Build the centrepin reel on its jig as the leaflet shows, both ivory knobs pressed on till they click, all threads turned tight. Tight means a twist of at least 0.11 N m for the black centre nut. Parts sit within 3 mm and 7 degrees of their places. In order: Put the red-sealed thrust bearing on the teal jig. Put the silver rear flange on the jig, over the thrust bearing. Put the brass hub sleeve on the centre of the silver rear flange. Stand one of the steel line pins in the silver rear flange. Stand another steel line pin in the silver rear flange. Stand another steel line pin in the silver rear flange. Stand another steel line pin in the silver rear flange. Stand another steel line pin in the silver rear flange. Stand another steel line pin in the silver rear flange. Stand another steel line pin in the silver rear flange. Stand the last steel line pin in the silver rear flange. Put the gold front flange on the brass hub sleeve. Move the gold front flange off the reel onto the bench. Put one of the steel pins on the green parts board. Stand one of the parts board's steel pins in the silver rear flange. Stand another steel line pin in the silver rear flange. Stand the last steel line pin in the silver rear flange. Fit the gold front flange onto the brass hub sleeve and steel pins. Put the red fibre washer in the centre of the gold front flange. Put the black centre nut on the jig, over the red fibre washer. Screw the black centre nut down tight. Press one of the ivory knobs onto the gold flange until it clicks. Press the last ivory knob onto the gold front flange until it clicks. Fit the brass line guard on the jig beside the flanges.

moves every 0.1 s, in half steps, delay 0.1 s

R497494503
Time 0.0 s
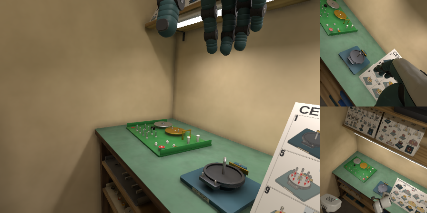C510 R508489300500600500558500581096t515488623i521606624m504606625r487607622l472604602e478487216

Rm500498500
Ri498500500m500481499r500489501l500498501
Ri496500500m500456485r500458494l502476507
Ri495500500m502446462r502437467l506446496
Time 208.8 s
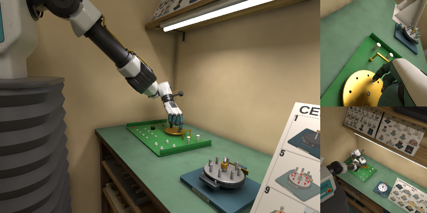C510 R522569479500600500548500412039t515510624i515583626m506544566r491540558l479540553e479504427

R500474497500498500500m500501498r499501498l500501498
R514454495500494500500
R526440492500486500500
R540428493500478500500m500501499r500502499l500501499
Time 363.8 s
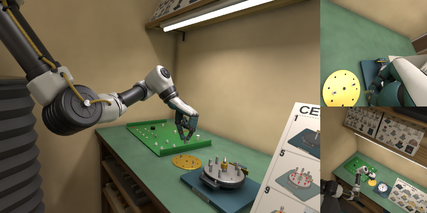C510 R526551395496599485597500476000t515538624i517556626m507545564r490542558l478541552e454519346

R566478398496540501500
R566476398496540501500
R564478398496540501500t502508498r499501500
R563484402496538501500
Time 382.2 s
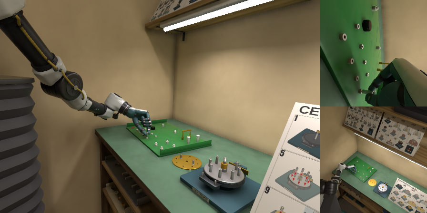C510 R485570457544568442583494556000t515537625i516555626m507544568r490541560l479541555e418511401

R496496499
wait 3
R498498498
hold
R498498498
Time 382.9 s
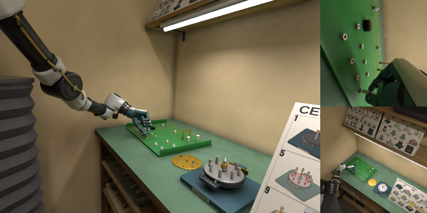C510 R485570457544568442583494556000t515537625i516555626m507544568r490541560l479541555e417511401

hold
hold
R498498498
R498500500
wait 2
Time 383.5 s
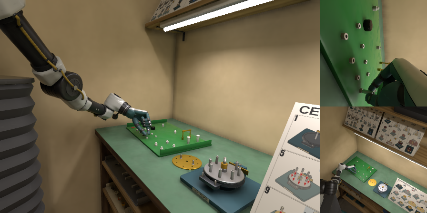C510 R485570457544568442583494556000t515537625i516555626m507544568r490541560l479541555e418510401

Rt502507498
hold
hold
Rt501503499i500497499
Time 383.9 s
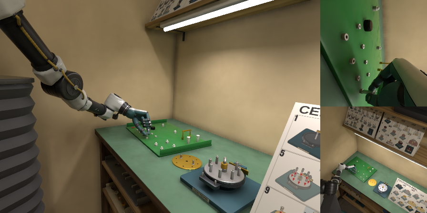C510 R485570457544568442583494556000t515537625i516555626m507544568r490541560l479541555e418510401

Rt500499500i500499500
Rt500498500i500502500
Rt500496500i499504500
R498496498t500493500i499508500m500500502r500500501l500500501
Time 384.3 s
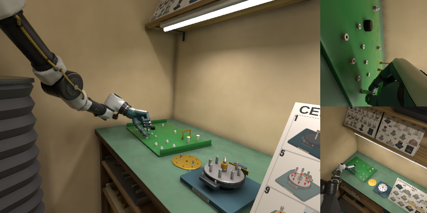C510 R485570457544568442583494556000t514535625i516557626m507544568r490541560l479541555e418510401

Rt500495500r500500502l500499502
Ri500504500m500500502l500498503
Rm500500502r500500502l500499503
Rt501500500m500500502r500500502
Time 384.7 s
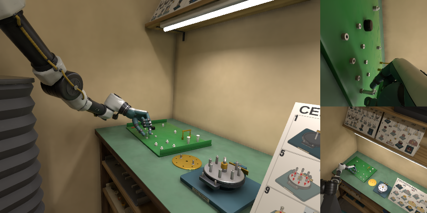C510 R485570457544568442583494556009t514530625i516564626m507544571r490541563l478539558e418511401

Rm500500502r500500502l500500502
Rm500500502r500500502
Rm500500502
Ri500499500r500499501
Rr500499501
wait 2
R498490498
R498480498
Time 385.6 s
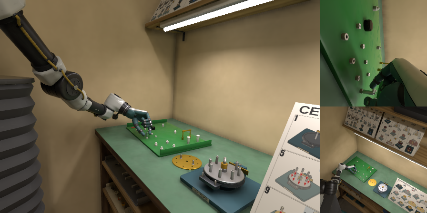C510 R485570457544568442583494556009t515530625i516563626m507544574r490540566l478539560e417511401

R498468498
R498460498
R498460498
R498470500
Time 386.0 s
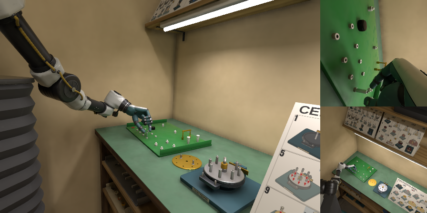C510 R485564457544569442583494556009t515530625i516563626m507544574r490540566l478539560e416513399

R498484498
hold
R498496498
hold
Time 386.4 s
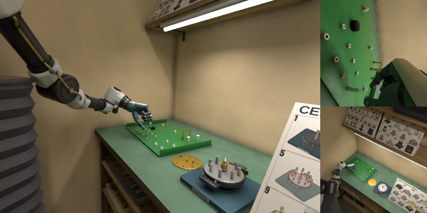C510 R485562457544568442583494556009t515530625i516563626m507544574r490540566l478539560e415513399

hold
R498494498502500502500t500501500
R498494498507500505500
R500490498514500510500
R501488496520500515500
